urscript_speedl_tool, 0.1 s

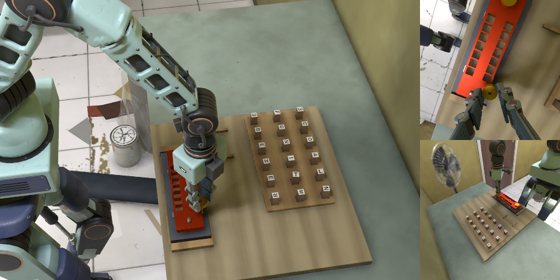R -23 1056 685, 0 100 0, 70 0 72, 26. Base. Camera 1162, 0 78 62, 100 0 0

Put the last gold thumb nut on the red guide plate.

speedl(in_tool([0.025, -0.098, 0.000, 0.00, -0.01, -1.84]), a=5)
rq_move(254)
set_base([0.000, 0.000, 0.00])
